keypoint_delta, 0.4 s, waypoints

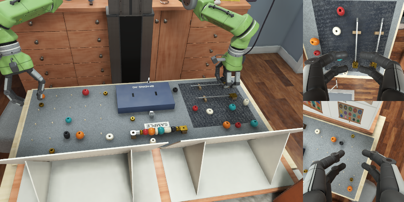R -367 574 559, 21 92 -33, -87 2 -49, 40, tips 18 -28 147, 18 28 146, -18 28 146, -18 -28 146. L 345 649 762, -2 100 -4, -17 4 99, 24, tips 18 20 131, 18 -20 131, -18 -20 131, -18 20 131. Base. Camera 757, 4 71 70, 100 -6 0

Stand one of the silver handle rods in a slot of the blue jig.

R498500500486506505494503509t500500500i500500500m500500500r500500500 L502500502505499513507502504t500500500i500500500m500500500r500500500 B500500500
